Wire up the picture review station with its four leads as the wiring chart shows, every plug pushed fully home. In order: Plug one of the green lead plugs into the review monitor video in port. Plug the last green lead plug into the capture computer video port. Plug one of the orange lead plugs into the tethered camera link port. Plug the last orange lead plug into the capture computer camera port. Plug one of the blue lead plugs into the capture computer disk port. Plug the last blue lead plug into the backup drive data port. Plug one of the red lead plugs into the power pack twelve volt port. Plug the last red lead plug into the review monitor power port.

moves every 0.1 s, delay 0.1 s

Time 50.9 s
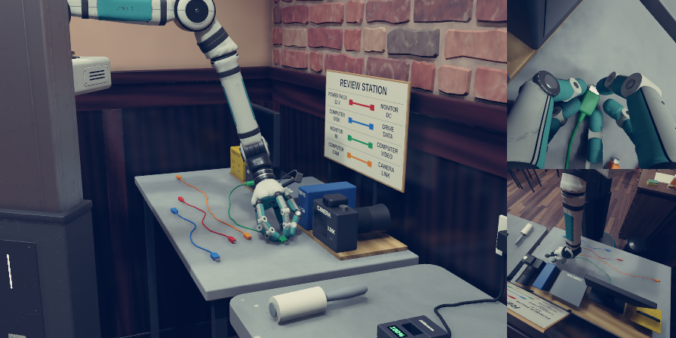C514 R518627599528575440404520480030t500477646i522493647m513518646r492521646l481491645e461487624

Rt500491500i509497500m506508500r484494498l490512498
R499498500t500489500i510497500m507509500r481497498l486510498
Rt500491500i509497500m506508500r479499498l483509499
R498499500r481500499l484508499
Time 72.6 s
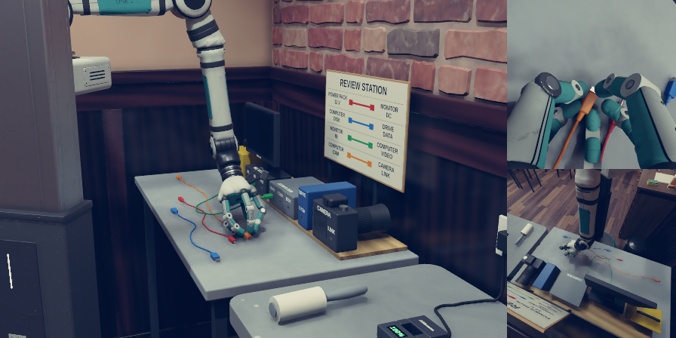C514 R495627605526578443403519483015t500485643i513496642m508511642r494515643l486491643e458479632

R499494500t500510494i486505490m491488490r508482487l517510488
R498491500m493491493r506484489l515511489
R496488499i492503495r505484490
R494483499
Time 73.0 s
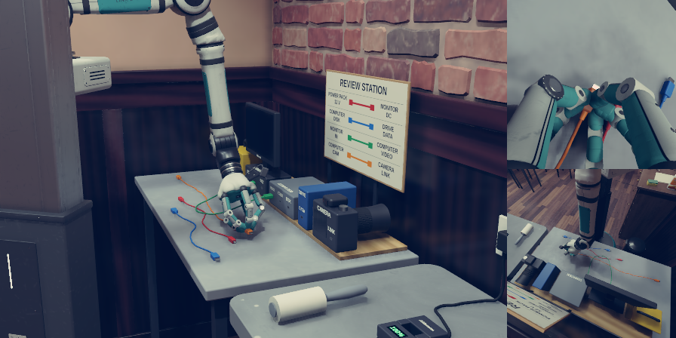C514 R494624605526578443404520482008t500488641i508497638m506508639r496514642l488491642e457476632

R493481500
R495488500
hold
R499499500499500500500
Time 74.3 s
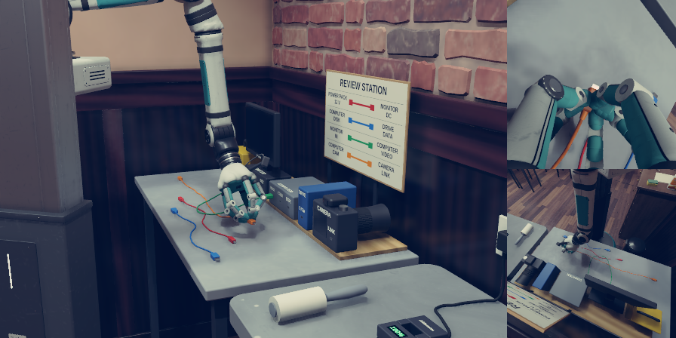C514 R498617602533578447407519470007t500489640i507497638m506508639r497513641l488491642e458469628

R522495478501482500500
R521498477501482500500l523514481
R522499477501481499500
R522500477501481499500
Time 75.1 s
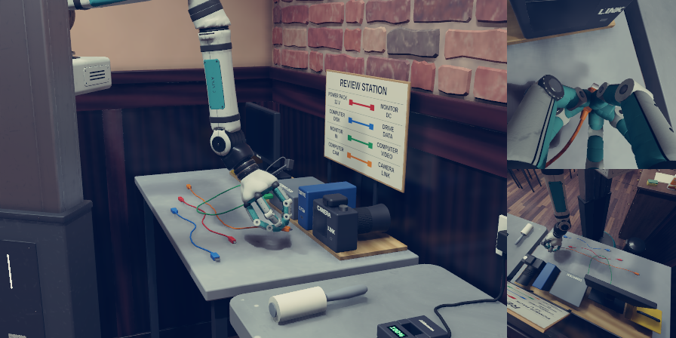C514 R520616582556579475438519424007t500489640i507497638m507508639r497513641l488491642e463467596

R524502482501482500500
R525505488501482500500
R523507494501483500500
R519506497501487500500
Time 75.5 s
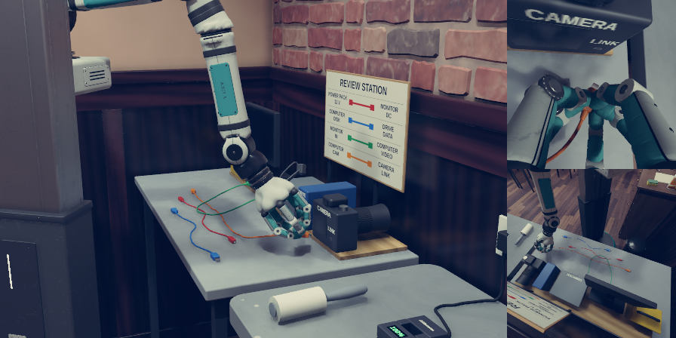C514 R531618575560579492461520410007t500489640i507497638m507508639r497513641l488491642e463472584

R513505499500491500500
R507502500500495499500
hold
hold
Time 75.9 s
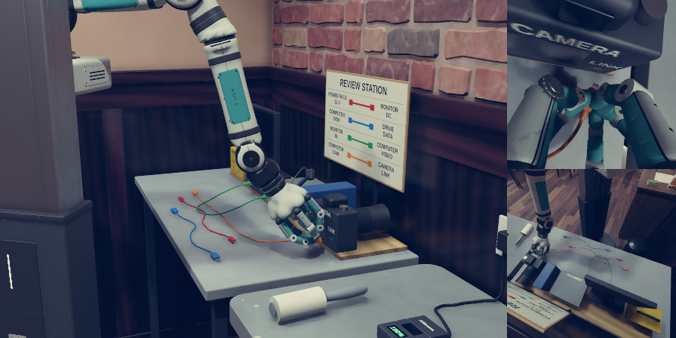C514 R536620575561579499472520406007t500489640i507497638m507508639r497513641l488491642e463475582

hold
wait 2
R500499502
hold
hold
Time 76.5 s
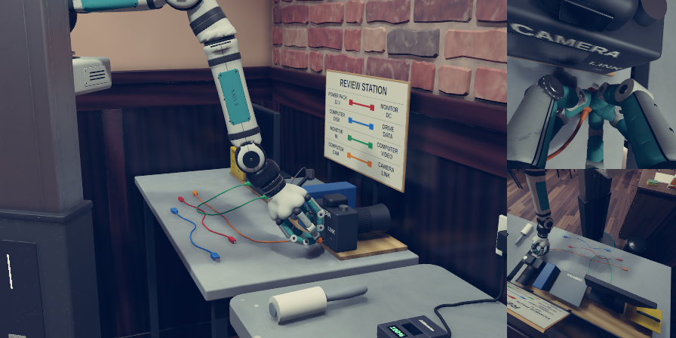C514 R536620575561579499472521406007t500489640i507497638m507507639r497513641l488491642e463475582

hold
R500499500501497500500
R502499499502492499500
R503499497502489498500
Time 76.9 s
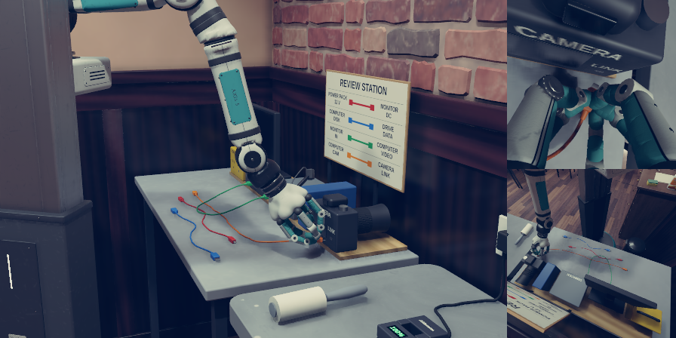C514 R537620575561579502475522405007t500489640i507497638m507507639r497513641l488491642e463475582

R503499497503488498500
R503499498503487498500
R503500498503487498500
R503500499502490499500
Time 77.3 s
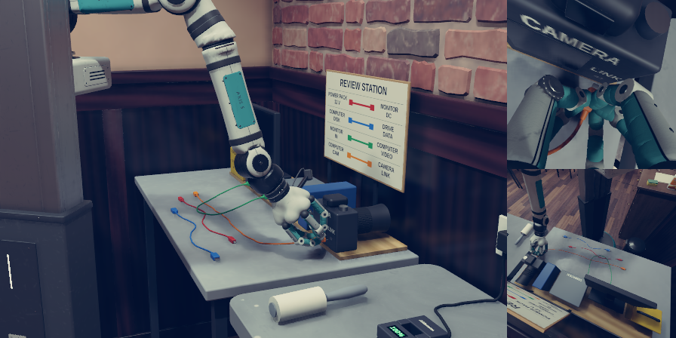C514 R539621575562577518496526404007t500489640i507497638m507507639r497513641l488491642e462479574

R503499500
R502499501
R502499502
R502499502
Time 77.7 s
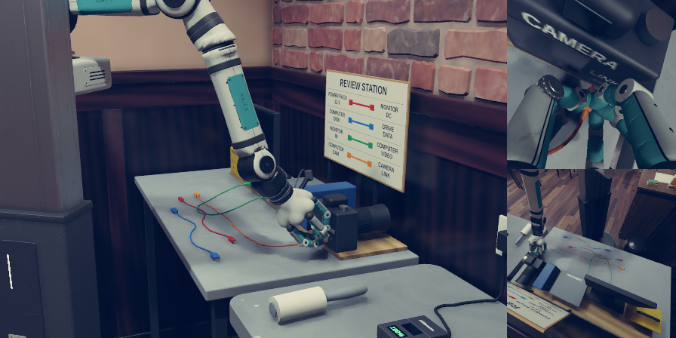C514 R540621575561576521500527404007t500489640i507497638m507507639r497513641l488491642e462480573

R502499502
R502499501
R502499501
R503499502
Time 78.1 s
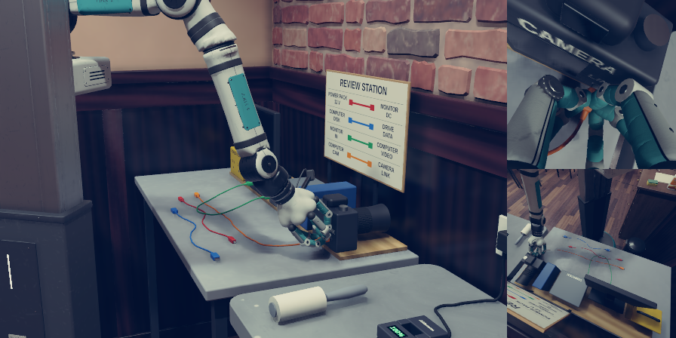C514 R541621575561576521500527404007t500489640i507497638m507507639r497513641l488491642e462480573

R503499502
R503499502
hold
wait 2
R501499502502500496500
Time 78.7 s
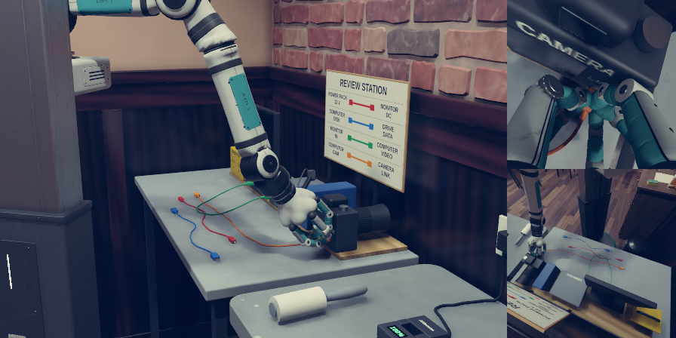C514 R541621575561577521500527404007t500489640i507497637m506508639r497513641l488491642e462480574

R499500501504500490500
R498500500504500487500
R498499500505500486500
R499498500504500488500
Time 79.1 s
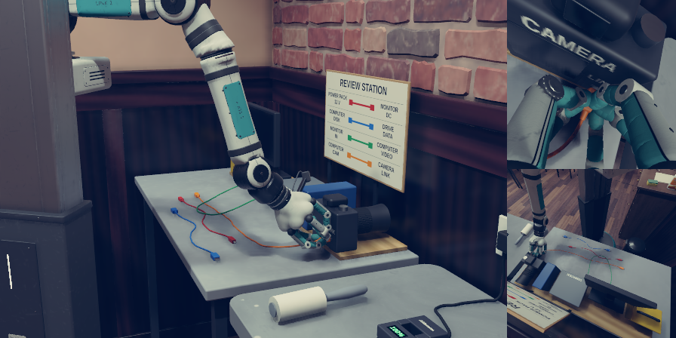C514 R541621575569568524503531405007t500490640i506497637m506508639r497513641l488491642e461484571

R502498501
R504498502
R505498503
R506498503
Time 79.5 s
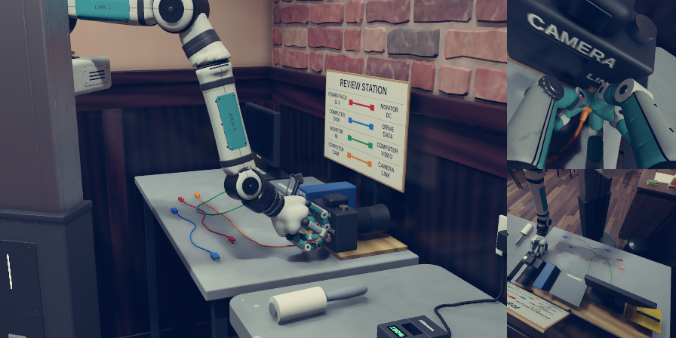C514 R541621575575560527506534406007t500490639i506497637m506508639r497513641l489490641e461487570

R507498503
hold
R505498502
R504499502
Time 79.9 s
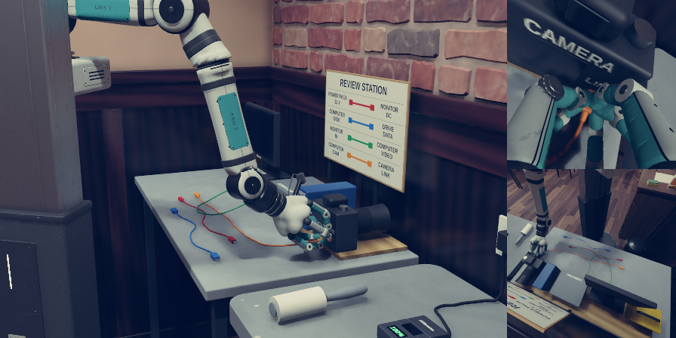C514 R542620576575560527506534406007t500490639i506497637m506508639r497513641l489490641e461487570

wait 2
Rt500509494i488505490m490487489r510481484l520512484
R503499502t500498501i501500500m498498499r501493495l507506495
R502499502t500485505i516495507m508512506r491507503l490500503
R502499501t500481506i522494508m511517507r485511505l483498505
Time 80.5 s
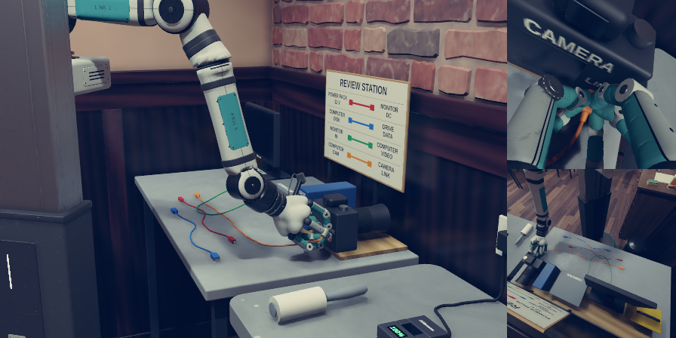C514 R542620576576560527506534406010t500487641i508496639m507508639r497514641l488490642e461487570

R499500501i519495507m510515506r486513506l482498505
R499498500i521494507r487510504l487500503
R500497500t500495502i521494507r495503502l495501501
R500498500t500498501i521494507r499499500l500501500
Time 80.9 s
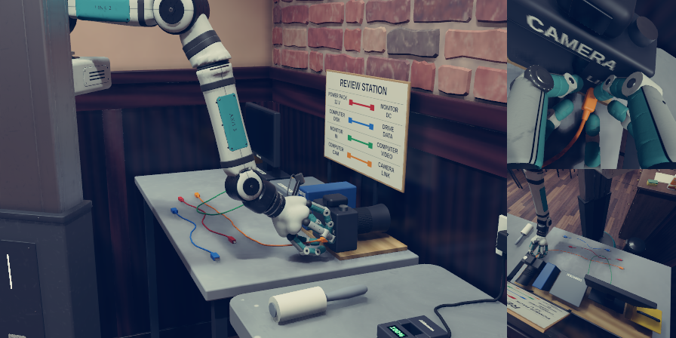C514 R542621575576559527507534406044t500471646i518494642m517523646r482526647l471489646e461488570

R499497500i520494506
R498496500t500501500i520494505r502498499
R496494499i519494505
R494493498i517494504
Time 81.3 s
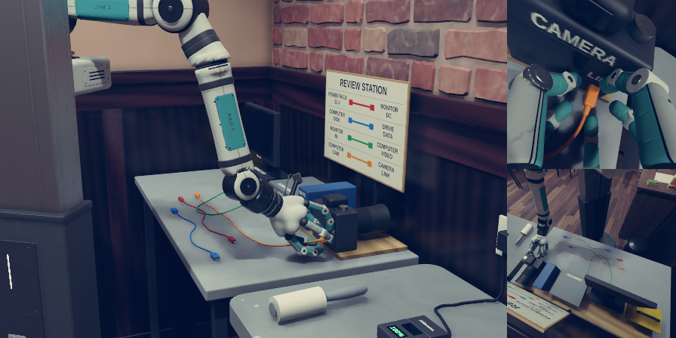C514 R540620575576559527507534406046t500469647i528492646m518524646r481525647l471490646e461486569

R491491496i514494503
R488490496
R491493498i500499500
Ri490503498
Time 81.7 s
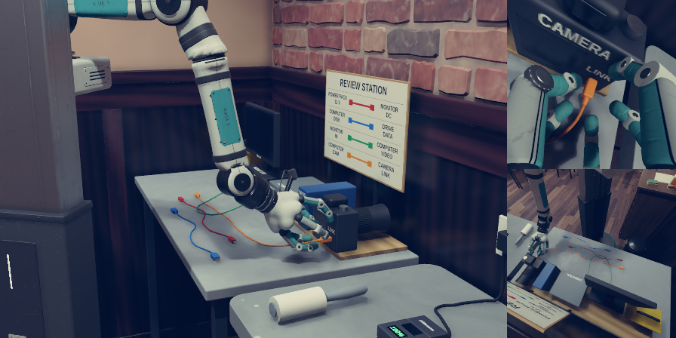C514 R537617573576559527507534406045t500470647i542486649m518524646r482525646l471490646e460482567

R498499500i487504498
R499499500
Ri494502499
hold
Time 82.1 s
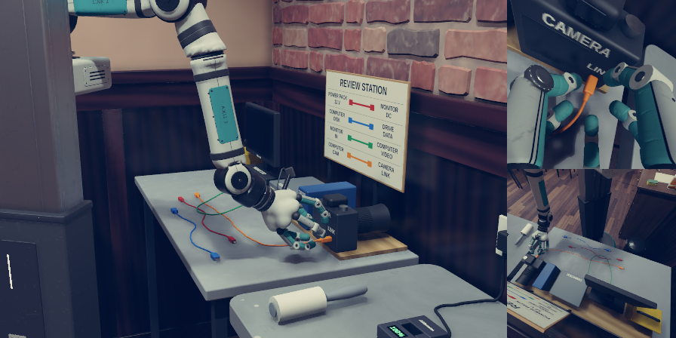C514 R536616573576560527507534406045t500470647i531490647m518524646r482525646l471490646e460482567

R494495499t500502500i497501499m499499500r501499500l502501500
R484487497t500506498i492503497m496495498r504494498l507502498
R476484504499496500500t500502500i497501499m499499500r501499500l501501500
R472488520498490500500t500499501i501500501m501501501
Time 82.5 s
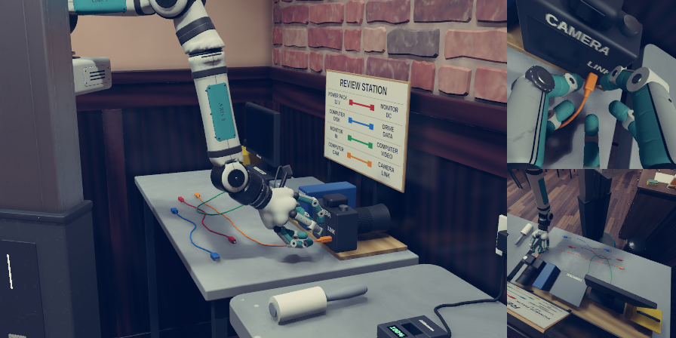C514 R531613572576560527507534406038t500473646i525492646m516522645r484522646l474491646e458476565

R472493535498485500500t500497501i503499501
R473496542497483500500
R473497544497482500500
R473497544497482501500
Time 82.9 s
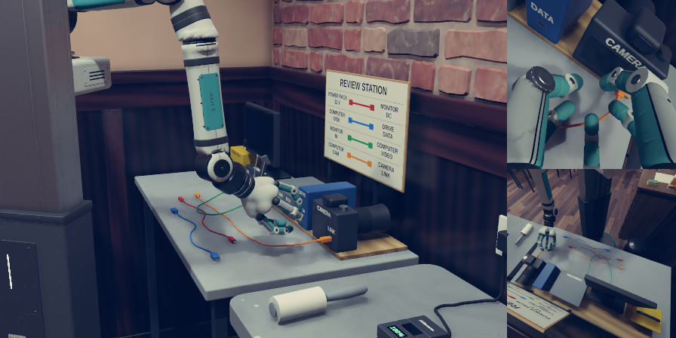C514 R520610585569561539525530408042t500471647i527491646m517523647r483523646l473491646e459472568

R472497544497482501500
R473497544497482500500
R473498544497482500500
R473498545497482501500
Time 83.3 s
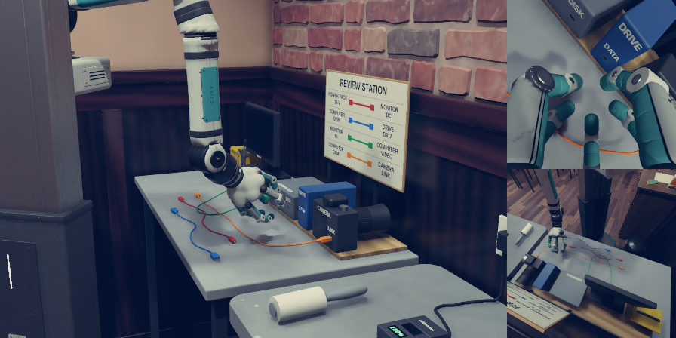C514 R508609605557564552548526416043t500470647i528491646m517524647r483523646l473491646e460468575

R473497545497482501500
R474497544497482501500
R473499544497482501500
R473501544498482500500
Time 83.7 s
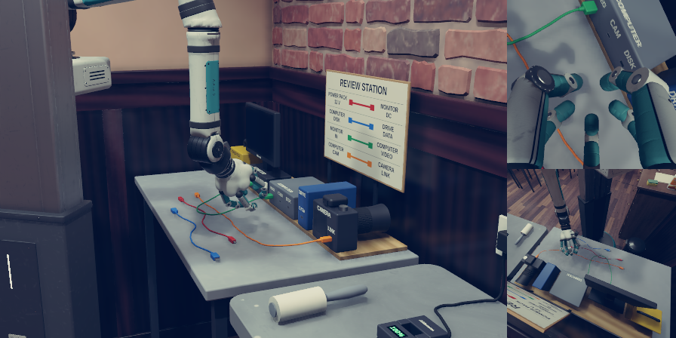C514 R495609627538568563571522433043t500470647i528491646m517524647r483523646l473491646e462465590

R473503544498482500500
R473504544497482501500
R474504544497482501500
R474504544497482500500
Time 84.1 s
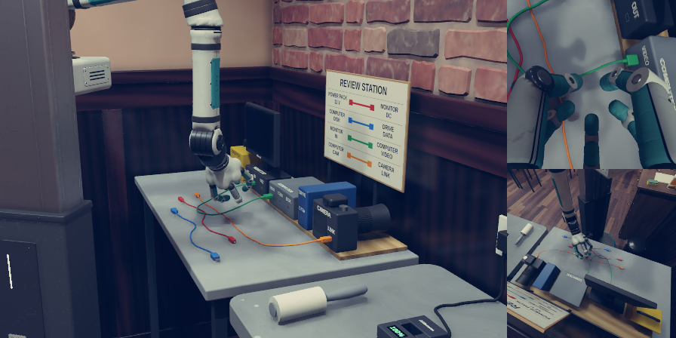C514 R484610644522570568585520451043t500470647i528491646m517524647r483523646l473491646e462465602

R473504544497482500500
R473504544497482501500
R473505544497483501500
R474504544497483500500
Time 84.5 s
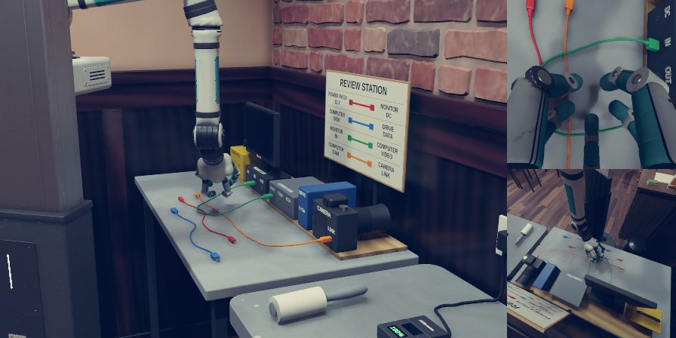C514 R470613666500574567596519478043t500470647i528491646m517524647r483523646l473491646e459465623

R474504541497483500500
R476503537498484501500
R481502530498488501500
R487501522499491500500
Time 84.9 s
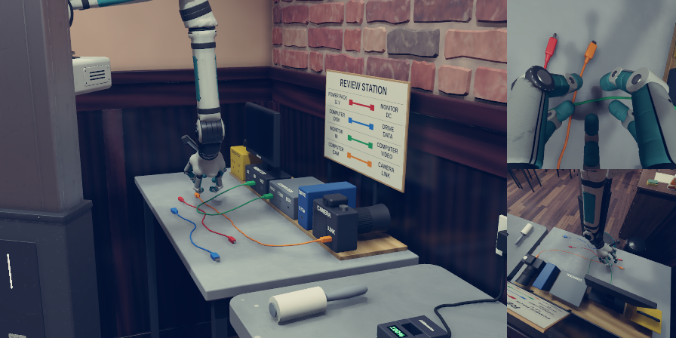C514 R460615682486577562598519499043t500470647i528491646m517524647r483523646l473491646e454466635

R491500512499495500500
R496500504500498500500
R499499500
hold
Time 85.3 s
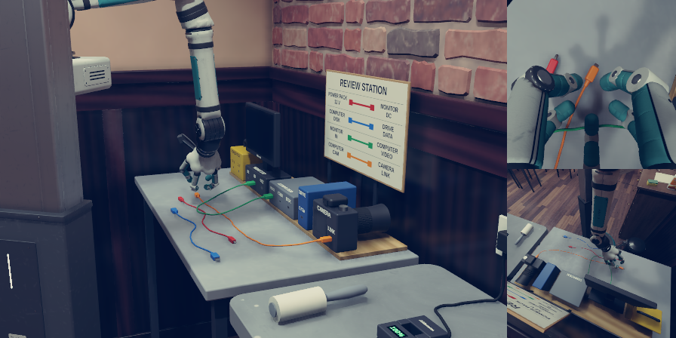C514 R456616689480578560598519507043t500470647i528491646m517524647r483523646l473491646e451467641

hold
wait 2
R500499498
hold
hold
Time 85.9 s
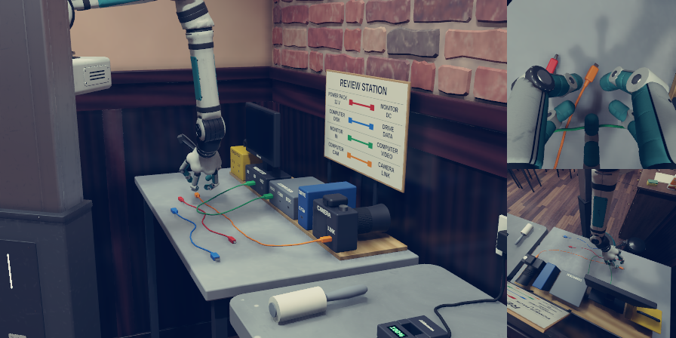C514 R457616688480578560598519507043t500470647i528491646m517524647r483523646l473491646e452467641

hold
R496505508
R493510516
R492512520500499500500
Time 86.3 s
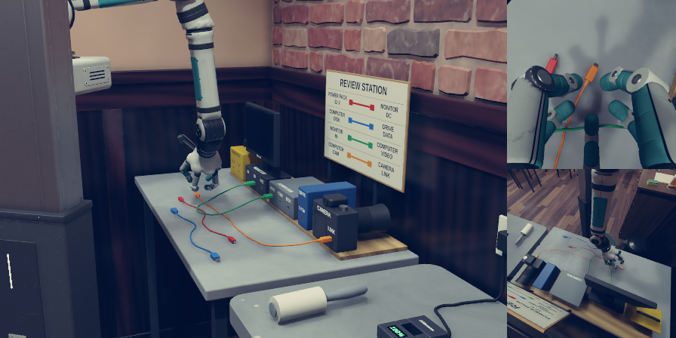C514 R456617691480578560598519508043t500470647i528491646m517524647r483523646l473491646e450470644

R493512518
R494511514
R496510510500500500500
R497509508
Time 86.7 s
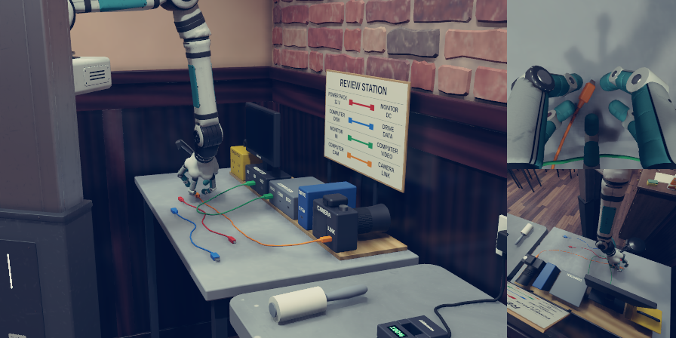C514 R453622698479578560598520508043t500470647i528491646m517524647r483523646l473491646e449474648

R497509507t500502500i499501500m499499500r500499500l501500500
R497506504t500506500i495502500m497496500r502496500l504501500
R498503501t500509500i492503500m495493500r505494500l508502500
Rt500506500i490503500m493491500r506492500l510503500
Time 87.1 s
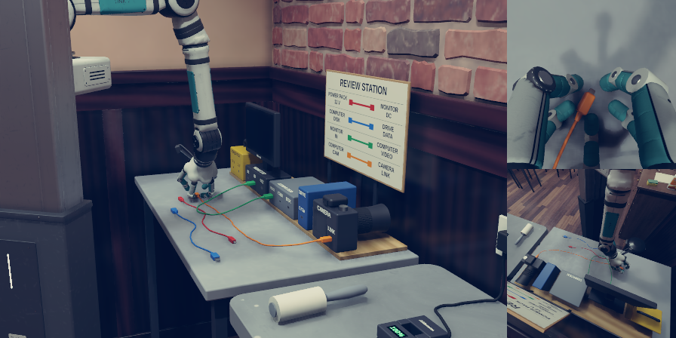C514 R452626701479578559598520508039t500473647i526492647m517523647r484522646l474492646e448478650

R500501499t500506500i495501500m497495500r503496500l504501500
R500501500t500503500i497501500m498498500r500499500
Rt500505497i494502496m496495496r503494496l506504496
R499498499t500510494i485505491m490487491r509486491l516507491
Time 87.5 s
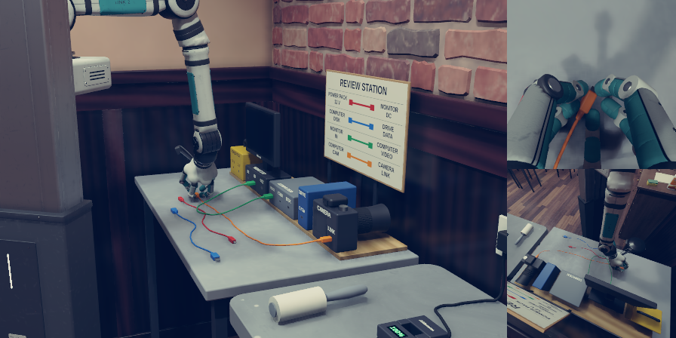C514 R452627701479578559598520508024t500481647i518494647m511516647r489518647l480492647e448479650

R499494499t500516490i478507484m486481484r514479484l524510484
R499490498t500513491i482506486m489484486r511479484l522510484
R498487498t500510494i486505490m491487489r508481487l518512486
R496484496
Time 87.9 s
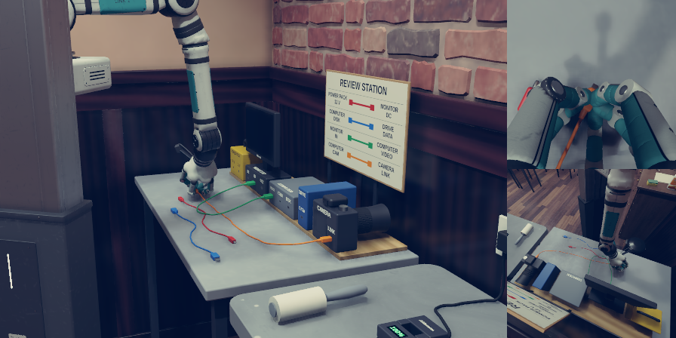C514 R452624701479578559598520508007t500490641i508497640m505508641r496514642l488490643e447476650

R495482495t500508495
R497488497l517512487
R499495499
hold
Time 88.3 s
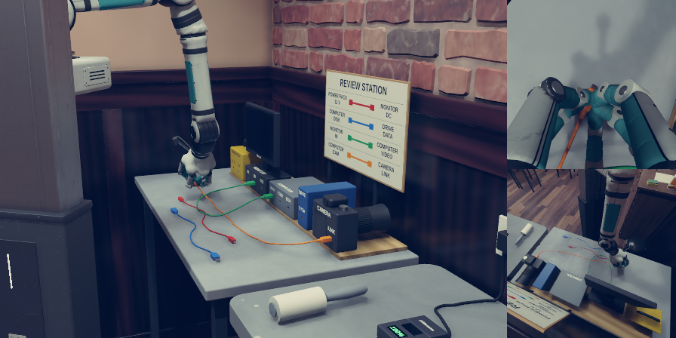C514 R451619699480578560598519508007t500490642i508497640m505507641r496514643l488491643e447471649

hold
hold
R504497495500505500500
R509494490501510500500t500503498i494502496m496493495r503488493l510510493
R512492485501513499500t500497501i503500501m500500501r497495498l502507498
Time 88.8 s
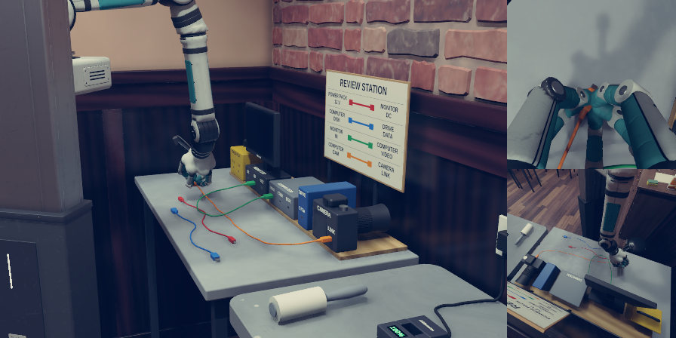C514 R452618698482578560598520503007t500490642i508497640m505508641r496514643l488491643e448469648

R515491482501516499500t500492503i509498504m503506504r493500502l495504502
R517492481501518499500t500493503
R517494481501518499500i506499503m502504502
R517496481501518499500t500508496i490503494m494491493r506486492l513508492
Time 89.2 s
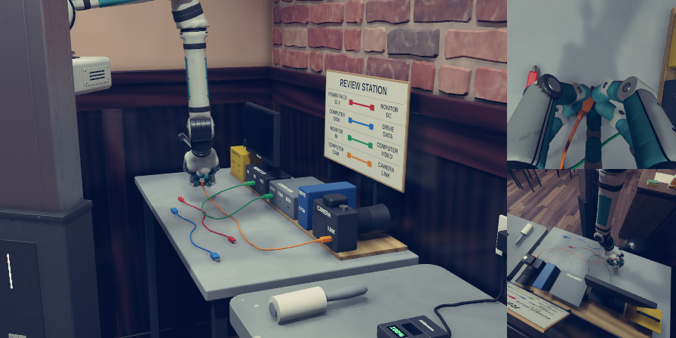C514 R460615691499577564596519480019t500482645i515495644m507512644r490517645l483491645e450466643

R518497480501519499500t500519489i476508483m486479482r515476481l526512481
R518499480501519499500t500522485i472509477m484476477r517472475l530514474
R518500481501518499500t500514490i481507484m488483484r512476480l523515480
R518500480501518499500t500506496i489504492m492489491r507483488l515513488
